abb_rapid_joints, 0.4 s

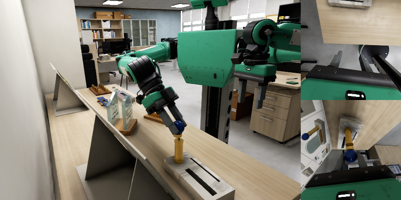R joints 84 3 -80 59 -76 63 -40, 698 179 155, -1 64 -77, -100 -1 0, 37. L joints 93 64 -80 118 96 -100 -156, 498 322 202, 1 0 -100, -50 -87 0, 56. Torso joints 593. Camera 1143 441 411, -73 -60 -31, -62 78 -4
T_ROB_R: MoveAbsJ [83.6,2.7,-80.3,58.9,-75.9,62.6,-40.2], vmax, fine, tool0;
T_ROB_R: g_MoveTo 37.5;
T_ROB_L: MoveAbsJ [92.6,64.4,-80.1,117.8,95.9,-99.7,-156.0], vmax, fine, tool0;
T_ROB_L: g_MoveTo 56.0;
Set_torso [593.2];

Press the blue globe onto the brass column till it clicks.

T_ROB_R: MoveAbsJ [82.9,2.0,-80.5,58.1,-76.3,61.9,-40.6], vmax, fine, tool0;
T_ROB_R: g_MoveTo 1.5;
